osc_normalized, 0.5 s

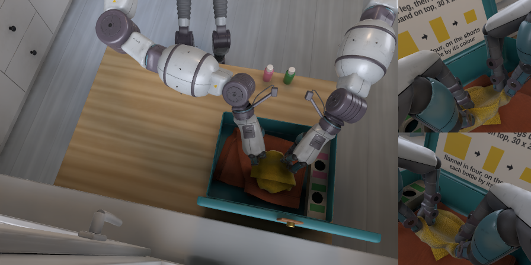R 893 201 870, 9 28 -96, 100 -2 9, 0, tips 22 45 154, 30 64 155, 7 63 154. L 911 290 870, 1 -30 -95, -90 42 -14, 2, tips 22 -43 154, 31 -65 156, 6 -66 154. Camera 1217 38 1873, -37 -4 -93, 0 100 -4

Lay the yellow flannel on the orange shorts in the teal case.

[-0.148, 0.034, -0.184, 0.000, 0.000, 0.000, 1.00, 0.000, 0.000, 0.000, 0.000, 0.000, 0.000, 0.000, 0.000, 0.000, -0.155, 0.031, -0.183, 0.000, 0.000, 0.000, 1.00, 0.000, 0.000, 0.000, 0.000, 0.000, 0.000, 0.000, 0.000, 0.000]
